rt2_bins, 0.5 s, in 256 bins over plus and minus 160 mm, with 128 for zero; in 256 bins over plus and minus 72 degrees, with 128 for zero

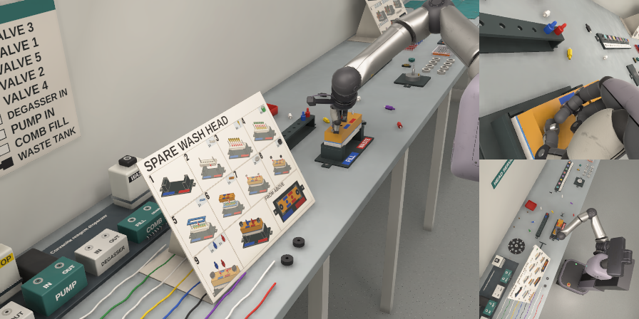R 472 -193 86, 2 2 -100, 43 -90 -1, 5, tips 15 25 90, 15 50 92, 5 37 55, -9 35 49. Base. Camera -52 1092 711, 49 -75 -45, -85 -53 -5

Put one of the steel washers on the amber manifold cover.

0 128 128 128 128 128 128 216 128 122 129 126 136 129 128 128 130 128 127 130 128 128 128
